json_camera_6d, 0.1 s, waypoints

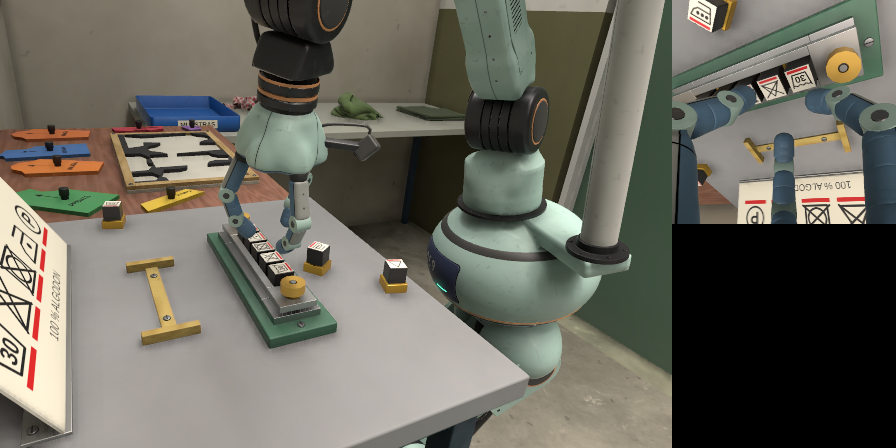R -73 5 538, -16 83 53, -44 42 -79, 42, tips 0 -33 147, 23 13 147, -23 13 147. Base. Camera 323, 8 -92 -39
{"arm": {"position": [-0.073, 0.005, 0.538], "rotation": [0.882, 0.365, -0.299, -0.442, 0.419, -0.793], "gripper": 0.042, "thumb": [0.000, -0.033, 0.147], "index": [0.023, 0.013, 0.147], "middle": [-0.023, 0.013, 0.147]}, "base": [0.000, 0.000, 0.000]}

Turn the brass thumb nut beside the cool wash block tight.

{"arm": {"position": [-0.069, 0.008, 0.533], "rotation": [0.987, 0.160, 0.033, -0.054, 0.510, -0.859], "gripper": 0.018, "thumb": [0.000, -0.022, 0.143], "index": [0.007, 0.004, 0.140], "middle": [-0.007, 0.004, 0.140]}, "base": [0.000, 0.001, 0.000]}
